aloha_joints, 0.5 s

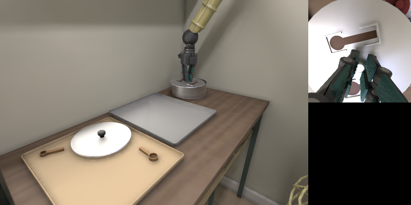R joints 156 36 -33 111 -26 -31 46, 511 -671 120, 0 0 -100, -94 -35 0, 14. Torso joints 637. Base. Camera 651 366 408, 6 -92 -40, -100 -6 -1
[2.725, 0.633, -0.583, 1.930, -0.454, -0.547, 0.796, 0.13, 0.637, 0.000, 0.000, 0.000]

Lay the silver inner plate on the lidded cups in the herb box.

[2.772, 0.695, -0.640, 1.853, -0.476, -0.609, 0.730, 0.00, 0.637, 0.000, 0.000, 0.000]
